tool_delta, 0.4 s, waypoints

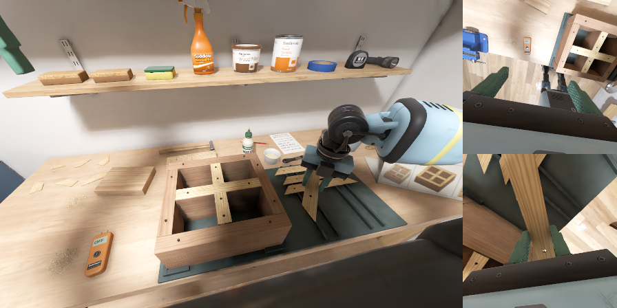R 252 378 304, -1 100 0, 89 1 -45, 37. L -336 38 219, 0 100 0, 98 0 20, 110. Base. Head -12 40. Camera 563, 0 64 77, 100 0 0

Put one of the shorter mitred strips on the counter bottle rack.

R462425478499500449490 L500500500500500500500 B500500500
